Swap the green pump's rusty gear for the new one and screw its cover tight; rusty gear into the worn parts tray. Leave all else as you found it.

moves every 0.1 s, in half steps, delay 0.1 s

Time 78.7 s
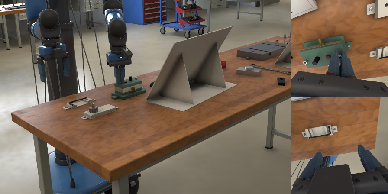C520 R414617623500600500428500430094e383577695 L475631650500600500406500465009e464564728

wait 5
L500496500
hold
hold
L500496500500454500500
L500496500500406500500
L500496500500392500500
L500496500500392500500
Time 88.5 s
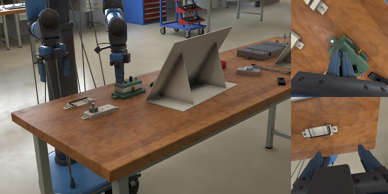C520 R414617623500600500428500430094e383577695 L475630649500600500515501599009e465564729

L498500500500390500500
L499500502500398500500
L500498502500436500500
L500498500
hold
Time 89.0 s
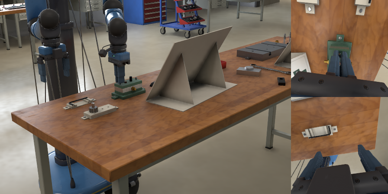C520 R414617623500600500428500430094e383577695 L475630650500600500439500579009e465564729

hold
L500502500
L500504500500500500510
L500502500500500500507
hold
hold
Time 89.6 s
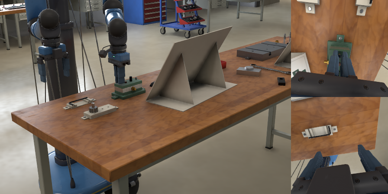C520 R414617623500600500428500430094e383577695 L475631649500600500439500579019e465564728

L500496502
L500476502
L503458503500500500540
L511466510500496500540
L519486518500494500540
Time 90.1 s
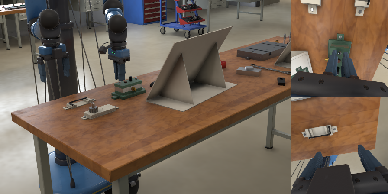C520 R414617623500600500428500430094e383577695 L476625650500600499439501579016e465564730

L521498522502492500540
L524500523502492500540
L526500523500492500540
L523500521500494500531
L515500513500496500500
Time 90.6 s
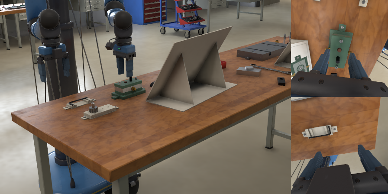C520 R414617623500600500428500430094e383577695 L481624655500600500434500575055e466567734

L505500505
hold
hold
hold
hold
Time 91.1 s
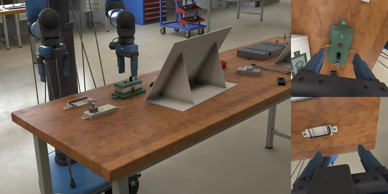C520 R414617623500600500428500430094e383577695 L483624657500600500432500574072e467567735

L500526500
L500550500
L500550502
L500536500
L500518500
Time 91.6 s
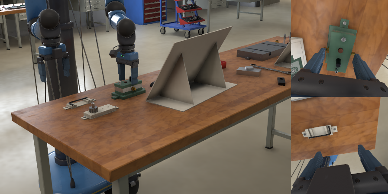C520 R414617623500600500428500430094e383577695 L484633657500600500432500574072e467567735

hold
hold
L500500500500500500460
L500500500500500500460
L500498500500500500460
L500498500500500500460
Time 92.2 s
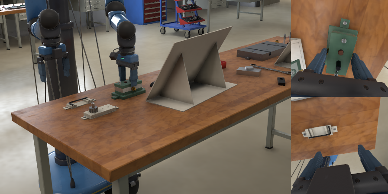C520 R414617623500600500428500430094e383577695 L484635657500600500432500574057e467567735

L500500500500500500490
L500500500500500500490
L498500500500500500490
hold
hold
L500500500
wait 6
L500502500
hold
hold
L500492500
L500482502
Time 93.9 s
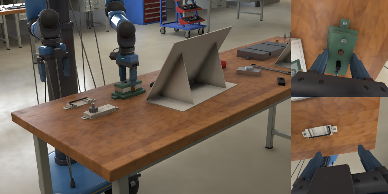C520 R414617623500600500428500430094e383577695 L483635657500600500432500574056e467567735

L500470500
L500462500
L500452500
L499450504
L503462524
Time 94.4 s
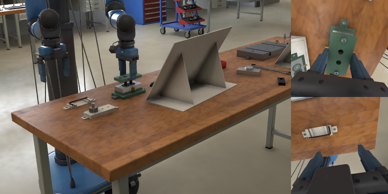C520 R414617623500600500428500430094e383577695 L484625657500600500432500574056e467567736

L509478547
L515490573
L520496594
L520500604
L520500604
